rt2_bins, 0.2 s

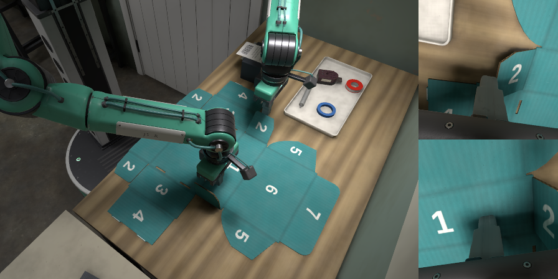R 647 -1 795, 1 1 -100, 21 -98 -1, 0. L 595 240 839, 0 0 -100, 22 -98 0, 0. Base. Camera 923 -278 1502, -44 40 -81, 68 74 -1

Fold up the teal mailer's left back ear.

0 128 128 128 128 128 128 255 132 107 134 128 128 128 254 128 128 128
